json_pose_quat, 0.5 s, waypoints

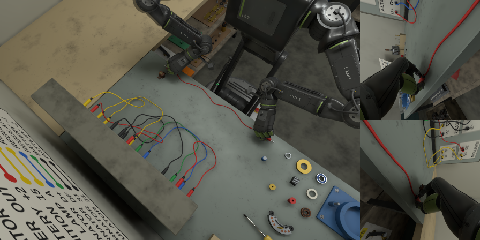R 347 -251 13, 3 -65 -76, 100 0 3, 0, tips 14 37 124, 15 60 126, 7 45 62, -10 42 56, -22 41 51. L 352 298 12, 2 64 -77, -100 1 -2, 2, tips 14 -37 123, 15 -63 124, 7 -44 66, -10 -41 58, -21 -40 53. Base. Camera 781 223 922, -26 -27 -93, -64 77 -5
{"right": {"position": [0.347, -0.251, 0.013], "rotation": [0.255, 0.667, 0.661, -0.233], "gripper": 0.000, "thumb": [0.014, 0.037, 0.124], "index": [0.015, 0.060, 0.126], "middle": [0.007, 0.045, 0.062], "ring": [-0.010, 0.042, 0.056], "little": [-0.022, 0.041, 0.051]}, "left": {"position": [0.352, 0.298, 0.012], "rotation": [0.246, -0.663, 0.668, 0.231], "gripper": 0.002, "thumb": [0.014, -0.037, 0.123], "index": [0.015, -0.063, 0.124], "middle": [0.007, -0.044, 0.066], "ring": [-0.010, -0.041, 0.058], "little": [-0.021, -0.040, 0.053]}, "base": [0.000, 0.000, 0.000]}

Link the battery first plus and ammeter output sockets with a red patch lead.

{"right": {"position": [0.344, -0.252, 0.008], "rotation": [0.245, 0.670, 0.659, -0.239], "thumb": [0.016, 0.045, 0.121], "index": [0.017, 0.046, 0.122], "ring": [-0.011, 0.043, 0.056]}, "left": {"position": [0.350, 0.298, 0.008], "rotation": [0.246, -0.661, 0.669, 0.233], "gripper": 0.001, "thumb": [0.015, -0.037, 0.124], "index": [0.015, -0.062, 0.125], "middle": [0.006, -0.044, 0.075], "ring": [-0.010, -0.040, 0.066], "little": [-0.021, -0.039, 0.060]}}
